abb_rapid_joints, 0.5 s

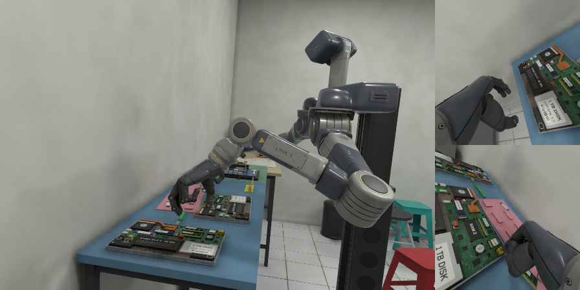R joints 70 70 -101 94 91 -40 -22, 498 -210 49, 3 18 -98, 77 63 14, 0, tips 21 44 80, 17 48 125, 6 43 74, -10 40 66, -22 39 59. L joints 93 65 -74 109 58 -77 19, 434 427 152, 0 0 -100, -98 -20 0, 52, tips 15 -13 124, 24 -80 125, 7 -80 125, -10 -40 66, -22 -39 60. Torso joints 603. Base. Camera 259 1136 404, 17 -98 -11, -98 -18 7
T_ROB_R: MoveAbsJ [70.5,69.7,-100.6,94.2,91.0,-39.8,-22.0], vmax, fine, tool0;
T_ROB_R: g_MoveTo 0.0;
T_ROB_R: Set_thumb [20.9,44.4,80.4];
T_ROB_R: Set_index [17.5,48.2,124.7];
T_ROB_R: Set_middle [6.2,43.3,74.3];
T_ROB_R: Set_ring [-10.0,39.9,65.9];
T_ROB_R: Set_little [-22.0,39.0,59.5];
T_ROB_L: MoveAbsJ [92.6,65.0,-73.8,108.9,57.5,-77.1,19.2], vmax, fine, tool0;
T_ROB_L: g_MoveTo 51.7;
T_ROB_L: Set_thumb [15.0,-13.2,124.1];
T_ROB_L: Set_index [23.9,-79.9,125.2];
T_ROB_L: Set_middle [6.6,-79.9,125.4];
T_ROB_L: Set_ring [-10.2,-39.9,66.1];
T_ROB_L: Set_little [-21.6,-39.0,59.6];
Set_torso [602.9];
Set_base [0.0,0.0,0.0];

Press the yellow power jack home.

T_ROB_R: MoveAbsJ [70.3,67.8,-101.4,92.6,90.7,-39.3,-24.3], vmax, fine, tool0;
T_ROB_R: Set_thumb [21.4,44.3,80.8];
T_ROB_R: Set_index [17.5,48.0,124.7];
T_ROB_R: Set_middle [6.2,43.3,74.2];
T_ROB_R: Set_ring [-10.0,39.9,66.6];
T_ROB_R: Set_little [-21.8,39.1,59.6];
T_ROB_L: MoveAbsJ [92.6,65.0,-73.9,108.9,57.5,-77.1,19.2], vmax, fine, tool0;
T_ROB_L: g_MoveTo 52.0;
T_ROB_L: Set_thumb [15.0,-12.6,124.2];
T_ROB_L: Set_ring [-10.3,-39.9,66.1];
T_ROB_L: Set_little [-21.4,-39.5,59.7];
Set_base [0.1,-0.1,0.0];
